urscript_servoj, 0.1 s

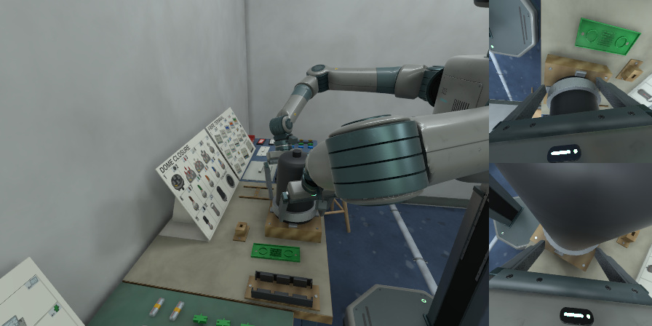R joints 92 30 -115 100 -70 50 -55, 558 -53 85, -16 39 -91, 93 37 -1, 128. L joints 95 37 -120 124 -115 42 27, 510 70 84, 15 -40 -90, 93 36 0, 128. Torso joints 738. Base. Camera 522 796 601, 21 -89 -41, -98 -21 -4
servoj([1.6131, 0.5306, -1.9992, 1.7382, -1.2169, 0.8726, -0.9537]) # right
rq_move(0) # right
servoj([1.6508, 0.6490, -2.0914, 2.1675, -2.0124, 0.7408, 0.4786]) # left
rq_move(1) # left
set_torso([0.738])
set_base([0.000, 0.000, 0.0000])

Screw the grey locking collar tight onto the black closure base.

servoj([1.5556, 0.4323, -1.9122, 1.5305, -1.1124, 1.0925, -1.3834]) # right
servoj([1.5289, 0.6169, -1.9682, 2.2938, -2.2807, 1.0189, 1.0343]) # left
rq_move(0) # left
set_base([0.000, 0.000, -0.0003])
